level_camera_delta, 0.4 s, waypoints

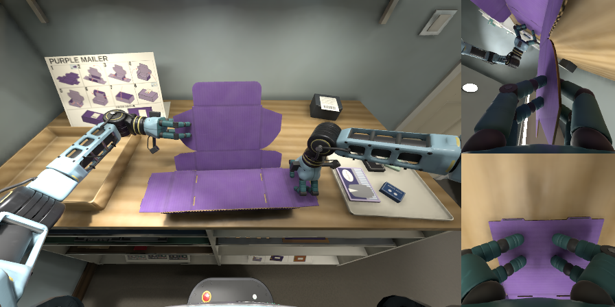R 240 514 308, 0 100 0, 2 0 -100, 35, tips 19 -26 111, 19 25 110, -19 26 110, -19 -25 110. L -138 363 422, 99 12 0, -6 51 86, 0, tips 19 19 130, 19 6 126, -19 4 123, -19 15 128. Base. Head 0 49. Camera 511, 0 75 66, 100 0 0

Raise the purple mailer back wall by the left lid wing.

R500510499499501500507t500496502i500505503m500504503r500495502 L506502400556508516500t500474486i500526475m500522484r500466479 B500500500 E500499
